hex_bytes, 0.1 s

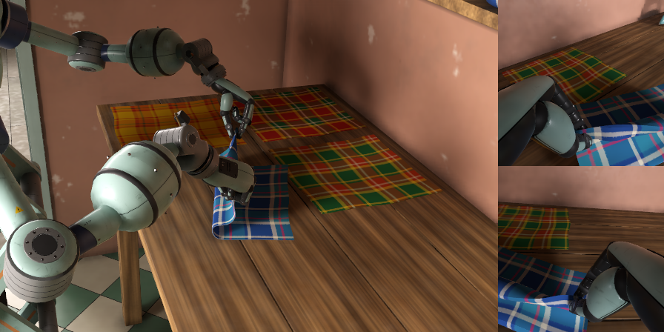R -3 649 1071, -1 89 46, 100 1 1, 0, tips 16 37 124, 16 53 126, 6 44 66, -10 42 59. L -3 648 1360, -1 89 -46, -100 -2 -1, 0, tips 15 -37 124, 17 -52 125, 7 -45 66, -10 -42 59. Camera 742, 2 48 88, 100 -4 0

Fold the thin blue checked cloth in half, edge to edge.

7C789887781480E825FFF8008008008008008008008008008008008007CE7658727E87FC7DDFFF800800800800800800800800800800800800
